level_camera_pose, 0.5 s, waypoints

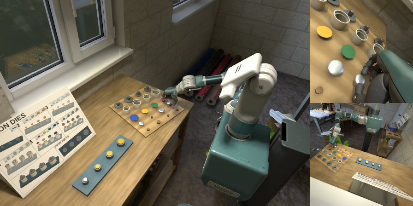R 138 842 991, 0 100 0, -76 0 64, 11, tips 18 28 107, 17 64 109, 7 45 63, -10 42 57, -22 41 51. Base. Camera 889, 4 65 76, 100 -6 0
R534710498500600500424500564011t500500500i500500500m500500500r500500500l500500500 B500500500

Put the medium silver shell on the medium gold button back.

R514707473501600500416501555000t500504497i501492497r501499501 B500501500
